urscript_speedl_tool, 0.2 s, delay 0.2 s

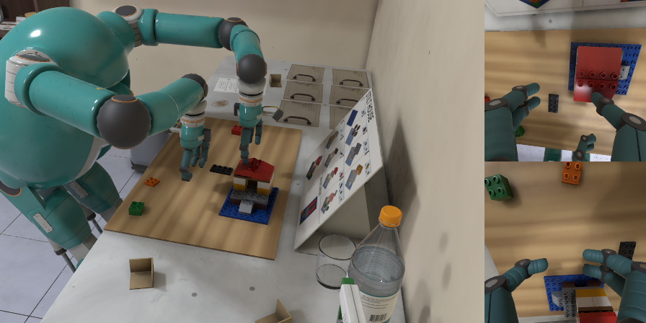R -99 659 1006, 0 100 -1, 26 1 97, 46, tips 0 -32 130, 12 31 131, -12 31 130. L 46 615 1065, 3 99 10, -25 11 -96, 77, tips 0 48 146, 12 -47 147, -12 -46 146. Base. Camera 739, 2 52 85, 100 -4 0

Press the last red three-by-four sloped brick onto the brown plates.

speedl(in_tool([0.000, 0.000, 0.000, 0.00, 0.00, 0.00]), a=5) # right
rq_move(162) # right
set_thumb([0.000, 0.000, 0.000]) # right
set_index([0.000, 0.000, 0.000]) # right
set_middle([0.000, 0.000, 0.000]) # right
speedl(in_tool([-0.002, 0.007, 0.069, 0.00, 0.00, 0.00]), a=5) # left
rq_move(99) # left
set_thumb([0.000, 0.000, 0.000]) # left
set_index([0.000, 0.000, 0.000]) # left
set_middle([0.000, 0.000, 0.000]) # left
set_base([0.000, 0.000, 0.00])
